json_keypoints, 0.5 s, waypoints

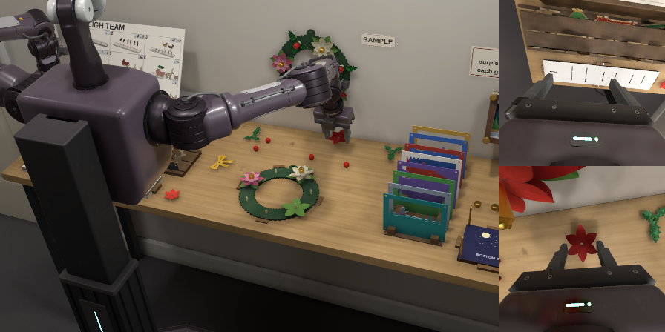R 628 -380 54, 24 -2 -97, -7 -100 0, 55. L 373 424 209, 0 0 -100, 0 -100 0, 110. Base. Camera -967 -913 1242, 70 38 -60, 39 -91 -11
{"right": {"points": [599.0, -378.1, 170.5, 630.4, -342.4, 54.1, 625.1, -417.6, 54.0]}, "left": {"points": [372.9, 423.8, 328.8, 372.6, 358.6, 208.9, 372.5, 488.6, 208.6]}, "base": [0.0, 0.0, 0.000]}

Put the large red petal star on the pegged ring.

{"right": {"points": [412.9, -371.6, 177.1, 433.8, -328.6, 60.9, 449.0, -401.6, 60.5]}, "left": {"points": [372.7, 423.1, 329.2, 372.5, 358.0, 209.2, 372.5, 488.0, 209.1]}, "base": [0.1, 0.0, -0.001]}
